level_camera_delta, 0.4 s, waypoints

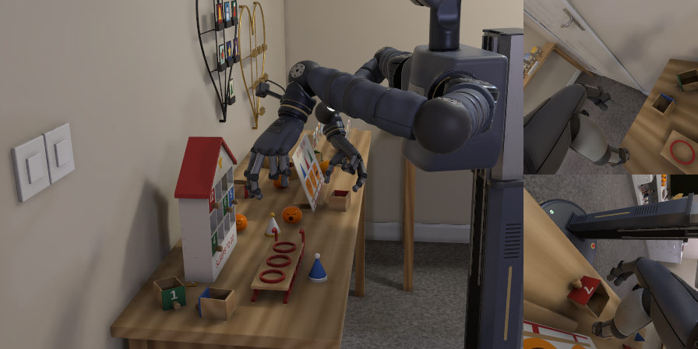R 209 595 1856, -35 80 -48, 92 21 -33, 70, tips 15 4 125, 24 89 126, 6 89 126, -10 40 66, -21 39 59. L 1 398 1240, 0 100 0, 65 0 76, 72, tips 15 -3 124, 24 -90 125, 7 -90 125, -10 -40 66, -21 -39 59. Base. Camera 667, -1 29 96, 100 4 0

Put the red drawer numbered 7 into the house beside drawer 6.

R499538500500500500487t500507500i500491500m500490500r500501499l500500500 L500500500t500500500i500500500m500500500r500500500l500500500 B500500500
